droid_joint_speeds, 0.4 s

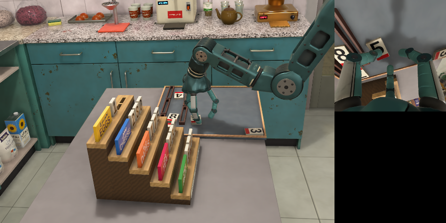R joints 0 19 96 -14 -90 -153, 498 -15 37, -17 10 -98, -85 50 20, 45, tips 0 -31 152, 27 16 153, -27 16 152. Torso joints 733. Base. Camera 179 1066 644, 34 -82 -46, -93 -35 -6

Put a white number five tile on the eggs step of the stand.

[-0.16, -0.11, 0.18, -0.07, -0.10, 0.12, 0.68, 0.000, -0.004, 0.001, 0.000, 0.000, 0.000, 0.000, 0.000, 0.000, 0.000, 0.000, 0.000, 0.000]
